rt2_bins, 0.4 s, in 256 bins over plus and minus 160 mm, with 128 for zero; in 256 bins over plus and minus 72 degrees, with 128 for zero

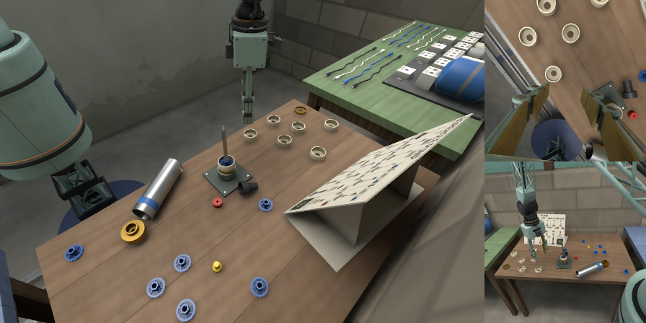R 556 -440 155, -2 0 -100, -65 -76 1, 69. Camera 136 -888 584, 44 50 -74, 75 -67 0

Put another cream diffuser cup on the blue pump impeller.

0 151 139 68 128 128 121 154
